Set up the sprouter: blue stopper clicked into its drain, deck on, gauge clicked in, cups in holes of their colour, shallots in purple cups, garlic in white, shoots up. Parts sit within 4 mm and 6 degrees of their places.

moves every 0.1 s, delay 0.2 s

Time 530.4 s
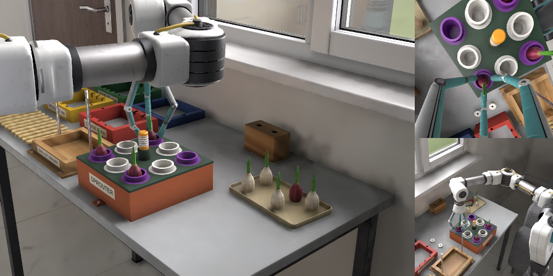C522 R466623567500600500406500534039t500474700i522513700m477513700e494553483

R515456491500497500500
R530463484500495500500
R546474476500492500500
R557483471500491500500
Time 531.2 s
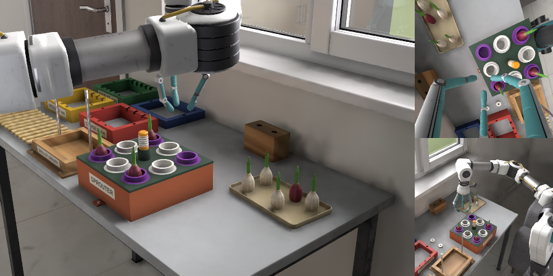C522 R487603556499600500402499522039t500474700i522513700m477513700e500544471

R564508467499487499500
R564510467500487500500
R563513467500488500500
R563516467500488499500
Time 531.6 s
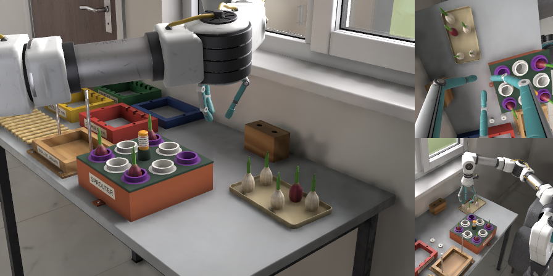C522 R509605545499600500400499508039t500474700i522513700m477513700e503545458

R562519467500488499500
R561521469500488499500
R559524470500490499500
R554526472500491499500
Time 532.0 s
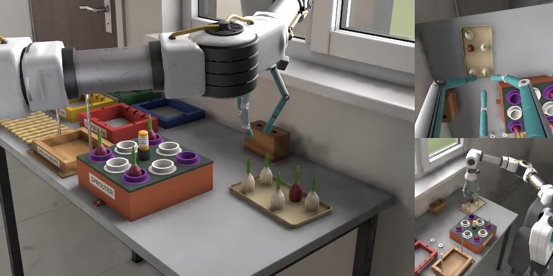C522 R530611534499600500400499494039t500474700i522513700m477513700e505548449

R543525477500493499500
R532521483500495499500
R518514489
hold
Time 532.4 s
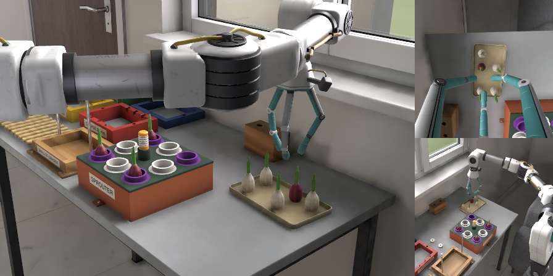C522 R546618526499600500401499485039t500474700i522513700m477513700e506551446

hold
hold
hold
R499510500
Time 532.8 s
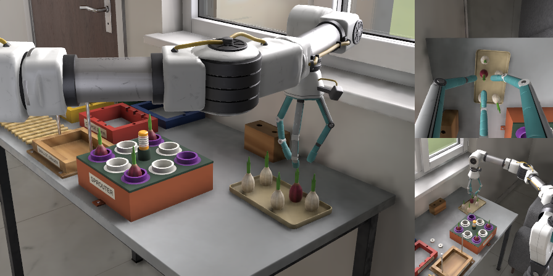C522 R551622523499600500402499482039t500474700i522513700m477513700e506553446

R498522499
R498534499
R498538500
R498534500e499514501
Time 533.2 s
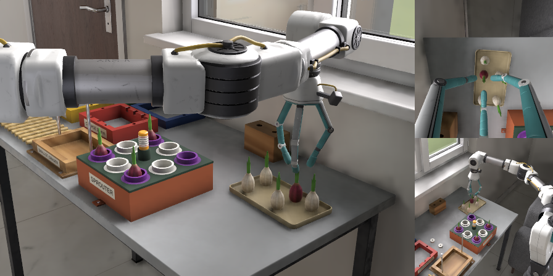C522 R551625523499600500402499482039t500474700i522513700m477513700e506554446

R498528500t500503500i497498500m503498500
R499517500t500505500i495497500m505497500
R499509500t500505500i495497500
R499503500t500505500i495497500m505497500
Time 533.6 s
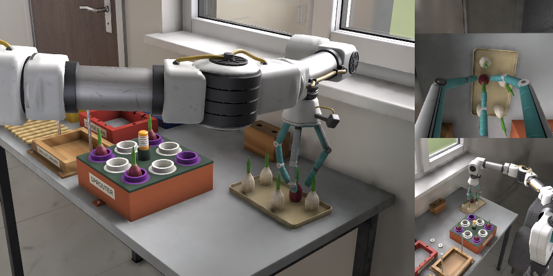C522 R551638523499600500402499482035t500476700i520512700m479512700e506559446

Rt500505500i495497500m505497500
Rt500505500i495497500m505497500
Rt500501500i497498499m503498499
Rt500505498i492495497m508495497
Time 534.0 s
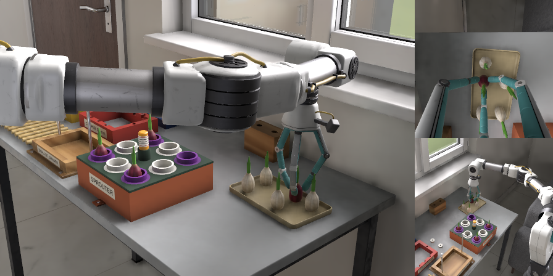C522 R551640523499600500402499482023t500482700i515509701m484509700e505560446

Rt500507497i490494496m510494496
R498492500500500499500
R497480500
R492465502
R483452504
R470448507
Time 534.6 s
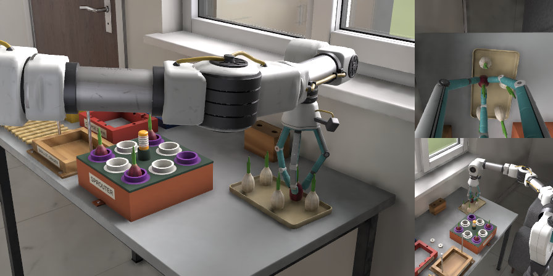C522 R551638523500600500402500482022t500483699i514508700m485509700e506559445

R456452511
R445461513
R438470515
R435478516
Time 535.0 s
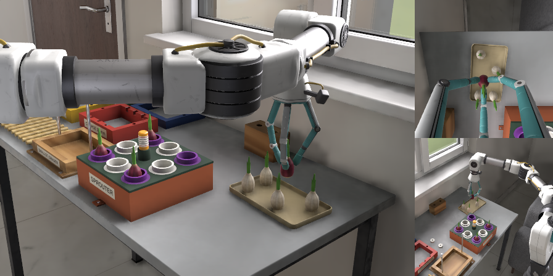C522 R543623525501600500402501482022t500483699i514508700m485509700e506552443

R433484517
R431490517
R431495517
R432499517
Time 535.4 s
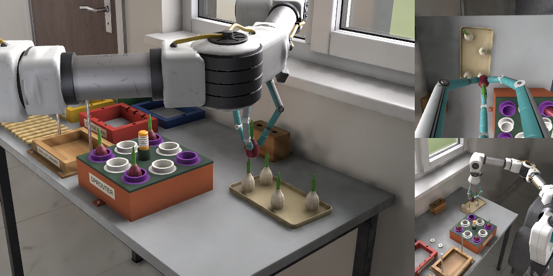C522 R523615530501600500402501482022t500483699i514508700m485509700e506549443

R435503516
R444506514e498502516
R455508511
R470507507
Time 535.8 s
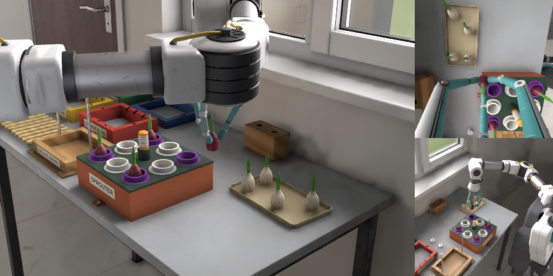C522 R501614536501600500402501482022t500483699i514508700m485509700e505550448

hold
R493501501
hold
hold
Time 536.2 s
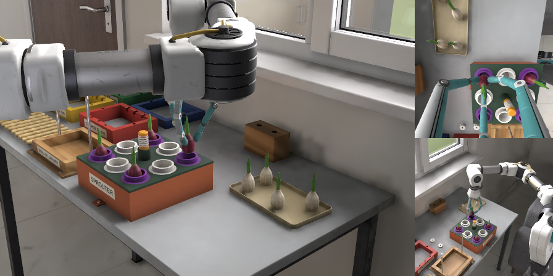C522 R489617539501600500402501482022t500483699i514508700m485509700e505550452

hold
R498504501
R497509502
R497514502
R498516501
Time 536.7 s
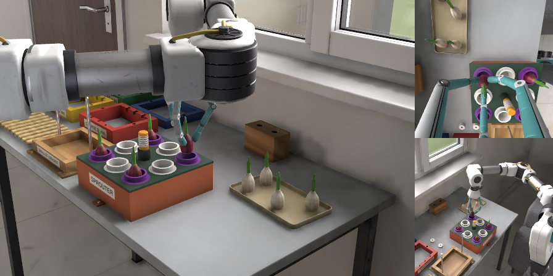C522 R489617539500600500402500482022t500483699i514508700m485509700e505550452

R498515500
R499512500t500504499i492496497m507496497
R499507500t500501500i497499499m502499499
R499504500t500499500i501500500m499500500
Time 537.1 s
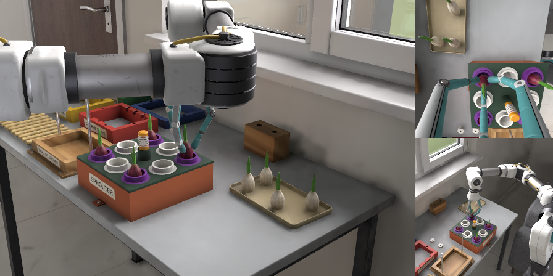C522 R489621539500600500402500482022t500483699i514508700m485509700e505553452

Rt500499500i501501500m499501500
Rt500498500i502501500m499501500
Rt500498500i502501500m498501500
Rt500494500i506503500m495503500
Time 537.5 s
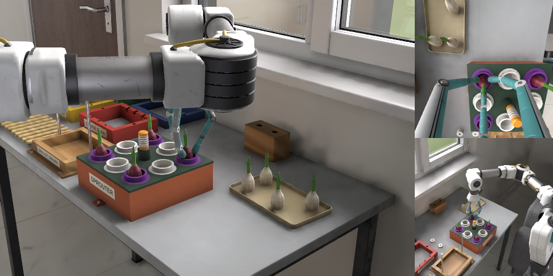C522 R489624539500600500402500482025t500481699i516509700m483509700e505554452

Ri506503500m495503500
hold
R498496500
R498485500t500499500
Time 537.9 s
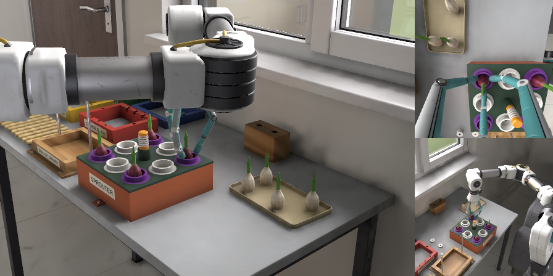C522 R489625539500600500402500482036t500476699i521512700m479512700e505554452

R499471500
R500456500
R502449500
R510454499
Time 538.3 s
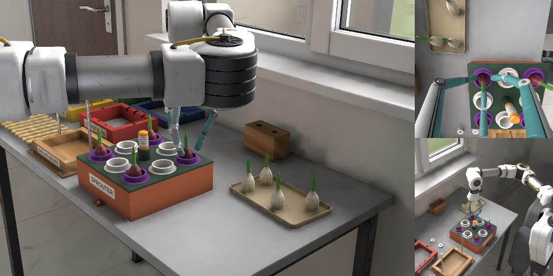C522 R488622539500600500402500482039t500474699i523513700m478513700e505552452

R521466497
R536485495500500500500
R548501494
R555517493
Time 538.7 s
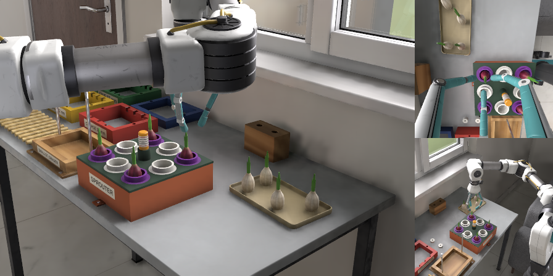C522 R491608539500600500402500482039t500474699i523513700m478513700e505546452

R557527493
R554533493
R549533494
R538529495
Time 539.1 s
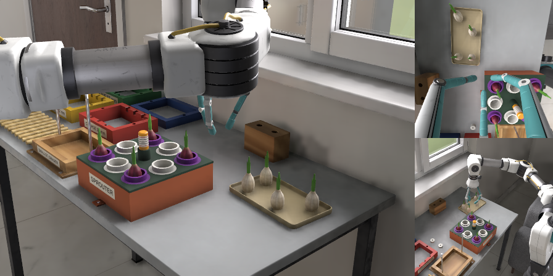C522 R506608537500600500402500482039t500474699i523513700m477513700e505548449

R528522497
R515513498
hold
hold
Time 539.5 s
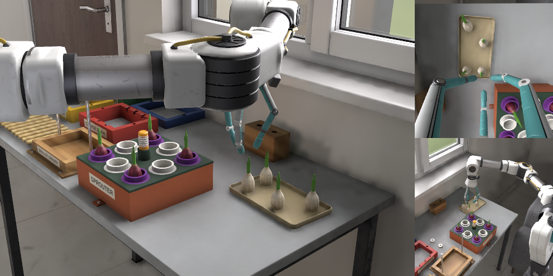C522 R523620535500600500402500482039t500474699i523513700m478513700e506552448

hold
R499500500
R499510500
R498522500
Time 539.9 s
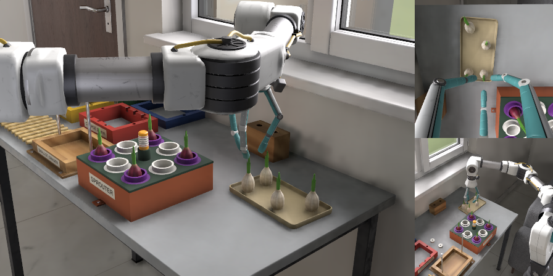C522 R525622535500600500402500482039t500474699i523513700m478513700e506553447

R498534500
R498539501
R499536501
R498529500t500502500i496498499m503498499
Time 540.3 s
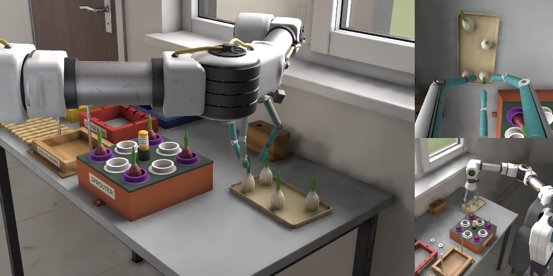C522 R525630535500600500402500482039t500474699i523513700m477513700e506556447

R499518500t500505500i494497499m505497499
R499510499m504498500
R499503500t500505500i496498500m503498500
Rt500505500i496498500m503498500
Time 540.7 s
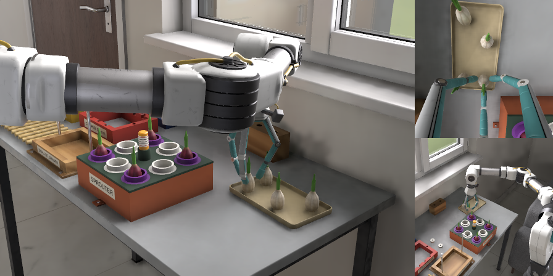C522 R525639535500600500402500482033t500476699i519511699m480511699e505561448

Ri496498500m504498500
Rt500505500i496498500m504498500
Rt500503499i497498499m503498499
Rt500506498i491495497m508495497
R499492500
R499479500t500506498e501489501
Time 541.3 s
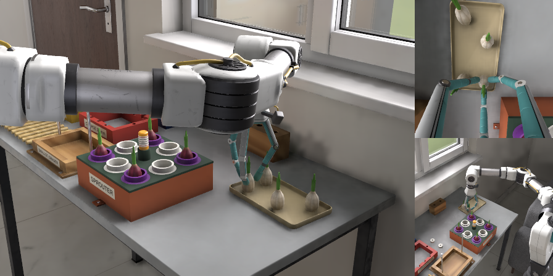C522 R525640535500600500402500482023t500483700i515509700m484509700e505561448

R498461500
R496445500
R490436502500500501500
R483432504
